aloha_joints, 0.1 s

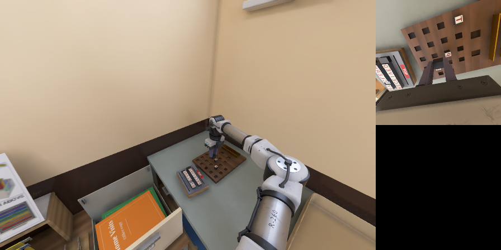R joints 28 97 -95 74 -82 87 -9, 852 90 895, 0 -1 -100, 81 -58 1, 25. Torso joints 609. Base. Camera 255 32 1426, 82 30 -49, 35 -94 0
[0.492, 1.694, -1.657, 1.285, -1.437, 1.526, -0.162, 0.23, 0.609, 0.000, 0.000, 0.000]

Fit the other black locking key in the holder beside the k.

[0.494, 1.703, -1.651, 1.429, -1.428, 1.510, 0.023, 0.00, 0.609, 0.000, 0.000, 0.000]
